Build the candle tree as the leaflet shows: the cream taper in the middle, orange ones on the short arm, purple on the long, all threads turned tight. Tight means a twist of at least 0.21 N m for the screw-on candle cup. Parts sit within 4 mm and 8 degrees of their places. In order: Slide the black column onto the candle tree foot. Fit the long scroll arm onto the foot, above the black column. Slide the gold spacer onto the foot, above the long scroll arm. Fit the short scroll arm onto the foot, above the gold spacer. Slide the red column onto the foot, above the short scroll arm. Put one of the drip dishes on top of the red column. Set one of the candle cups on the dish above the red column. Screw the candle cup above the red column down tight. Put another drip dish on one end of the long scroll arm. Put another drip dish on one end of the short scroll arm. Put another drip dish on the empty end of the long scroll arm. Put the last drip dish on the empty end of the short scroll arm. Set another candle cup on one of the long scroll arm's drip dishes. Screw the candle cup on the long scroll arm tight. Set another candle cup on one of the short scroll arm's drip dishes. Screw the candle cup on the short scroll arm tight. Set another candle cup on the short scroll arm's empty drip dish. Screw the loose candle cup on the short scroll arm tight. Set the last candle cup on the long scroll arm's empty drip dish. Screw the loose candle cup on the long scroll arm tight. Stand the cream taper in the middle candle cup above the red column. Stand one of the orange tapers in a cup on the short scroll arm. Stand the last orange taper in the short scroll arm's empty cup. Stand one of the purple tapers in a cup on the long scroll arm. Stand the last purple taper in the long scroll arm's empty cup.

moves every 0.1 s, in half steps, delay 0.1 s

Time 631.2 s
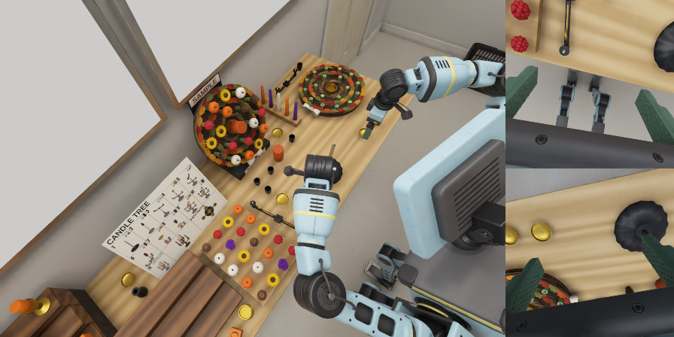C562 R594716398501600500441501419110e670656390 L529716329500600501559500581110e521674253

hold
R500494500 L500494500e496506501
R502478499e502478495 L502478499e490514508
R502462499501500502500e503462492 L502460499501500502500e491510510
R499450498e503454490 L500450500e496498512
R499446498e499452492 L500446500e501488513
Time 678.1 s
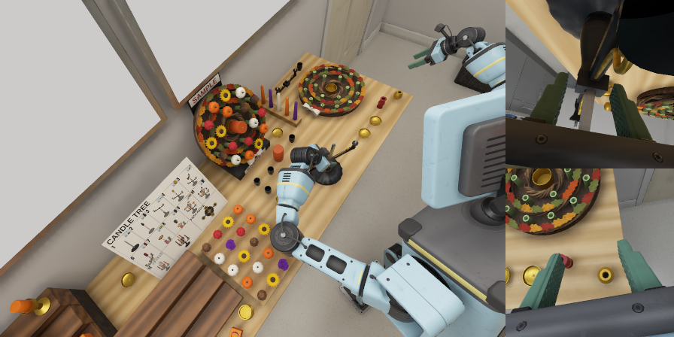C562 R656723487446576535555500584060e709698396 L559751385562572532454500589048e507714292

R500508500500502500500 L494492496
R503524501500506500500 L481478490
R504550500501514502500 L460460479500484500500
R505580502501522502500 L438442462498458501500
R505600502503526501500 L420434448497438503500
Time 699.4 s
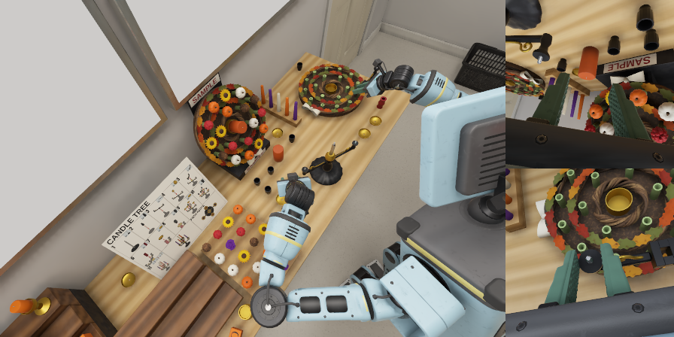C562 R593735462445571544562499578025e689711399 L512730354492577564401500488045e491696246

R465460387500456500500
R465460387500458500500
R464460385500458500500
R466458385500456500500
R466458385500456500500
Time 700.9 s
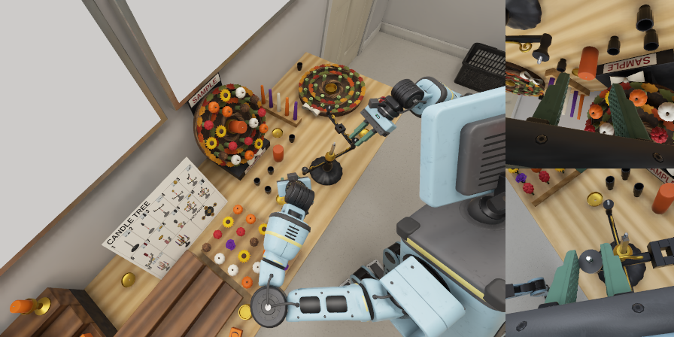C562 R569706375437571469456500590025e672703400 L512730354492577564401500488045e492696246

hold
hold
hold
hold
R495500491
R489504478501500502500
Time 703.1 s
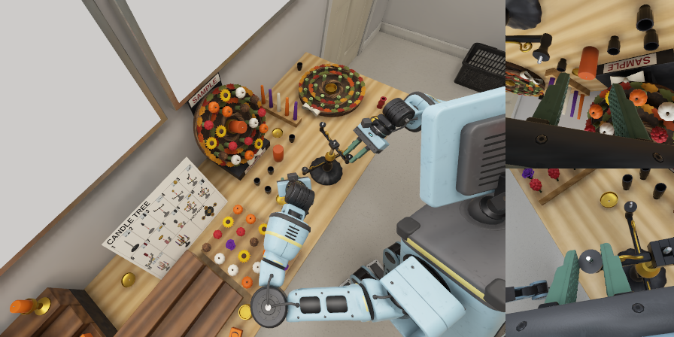C562 R565717364437571467453500588025e668709399 L512730354492577564401500488045e492696246

R501558502
R498544501
R498530501
R500518500
R501508502
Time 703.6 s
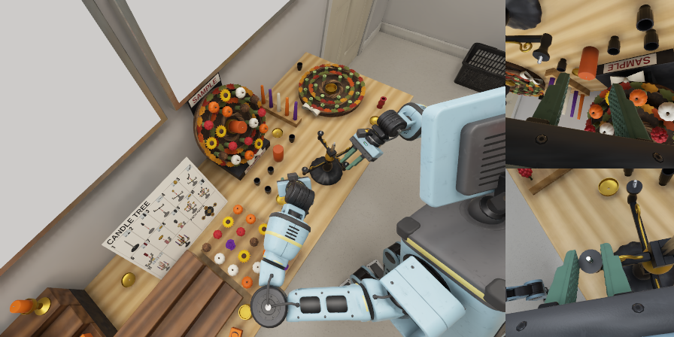C562 R564730364437571467453500588025e670717397 L512730354492577564401500488045e492696246

hold
hold
R501502502498502501518
hold
R500502500499500498500
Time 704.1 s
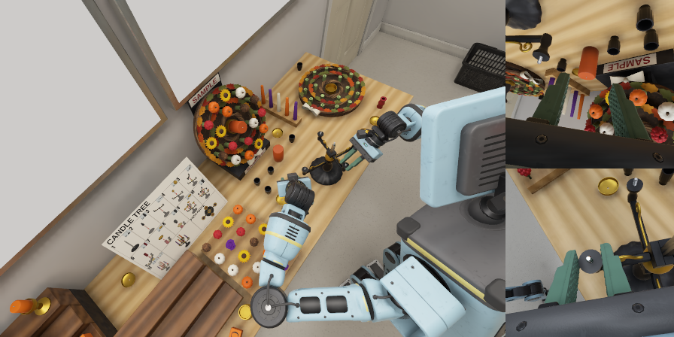C562 R565731364437570467453499588026e671718397 L512730354492577564401500488045e492696246

R498500501
R504494505
R516482509
R530478523500504500500
R539484540502512499500
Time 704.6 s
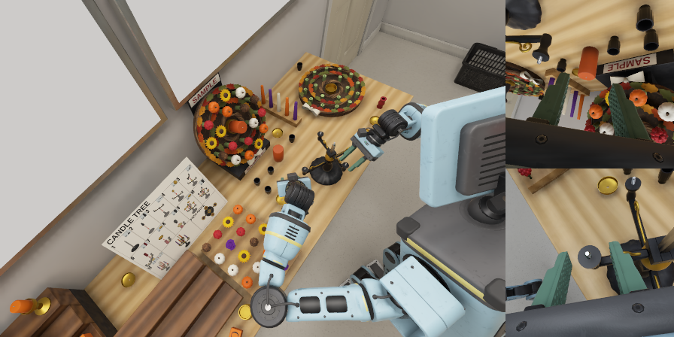C562 R566730365437570467453500588043e672717397 L512730354492577564401500488045e491696246

R547496565501522497500
R554510589502530493500
R560520603502536493503
R563524606502540493500
R563524606501540491500
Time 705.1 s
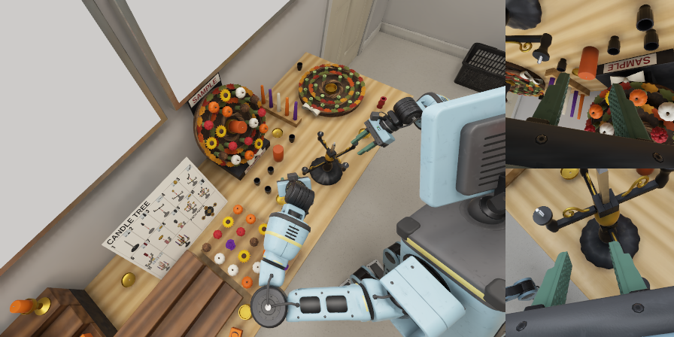C562 R580730385434573483475500597045e689714398 L512730354492577564401500488045e492696246

R563522606501538491500
R563522606502538493500
R565522606500540494500
R565522606499540492500e540486493
R565524606499540492503
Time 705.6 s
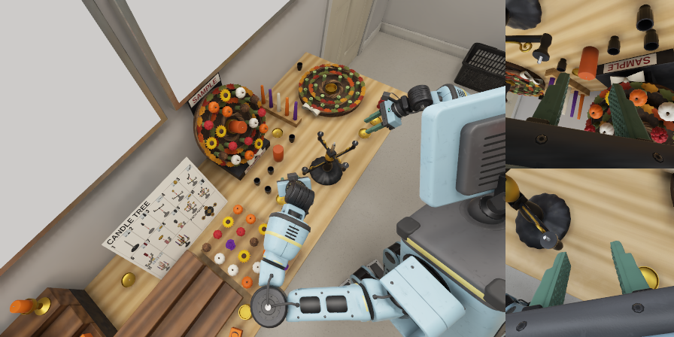C562 R597736414438578507512501599046e705713396 L512730354492577564401500488045e492696246

R564526604499538492500
R566530603497538493500
R566534603497540493500
R565538601497540493500
R564542598497540493500
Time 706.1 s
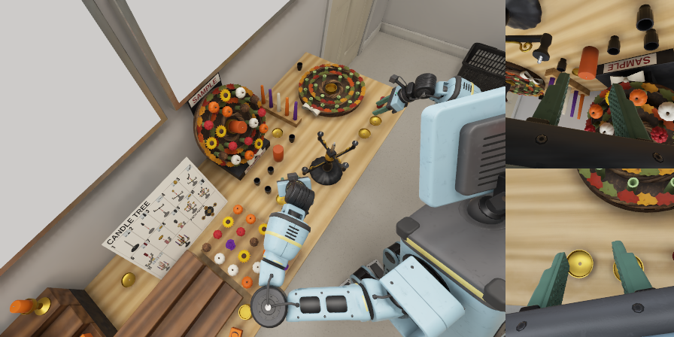C562 R615744444450583526548501588049e711711394 L512730354492577564401500488045e491697246

R563546596496540495500
R558546589496538495503
R549544577496532495500
R535534557499524496500
R523522536499516498500
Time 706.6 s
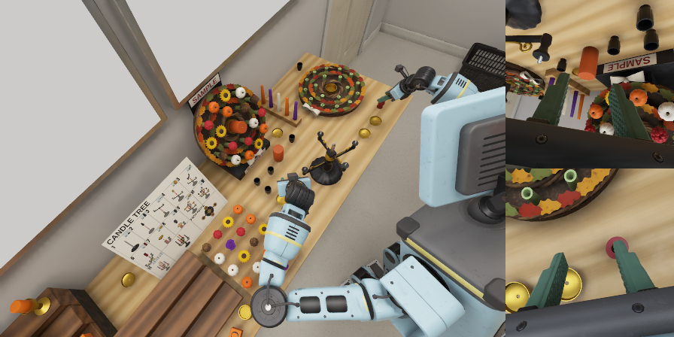C562 R632757469466586538575501566052e706713395 L512730354492577564401500488045e491697246

R512512519499508498500
R505504507
hold
hold
R496512501
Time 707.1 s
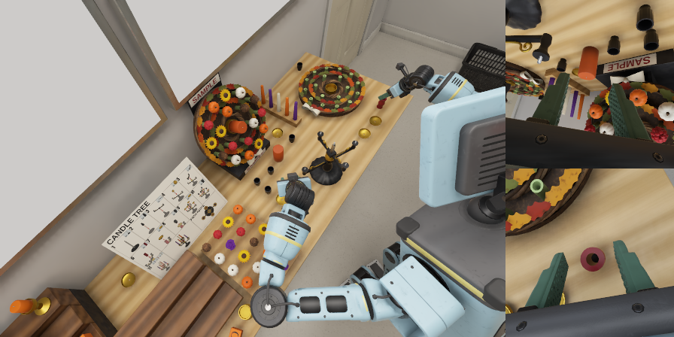C562 R635760474470587540580500560052e704714396 L512730354492577564401500488045e491697246

R496524501501502502500
R496536501
R497542503502500499500
R498546501
R500542500
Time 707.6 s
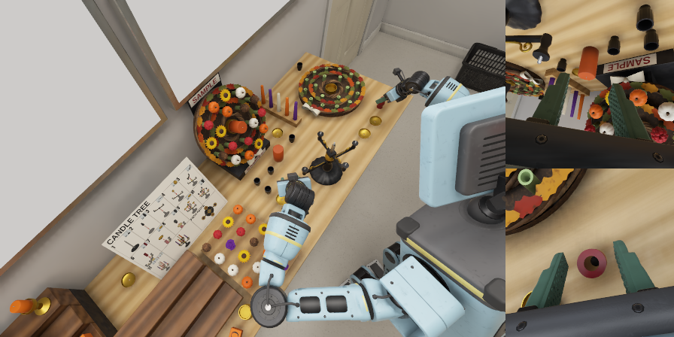C562 R634768475471587540580500559052e703717395 L512730354492577564401500488045e491697246

R500530500
R500520500
R500508500
hold
R501500502
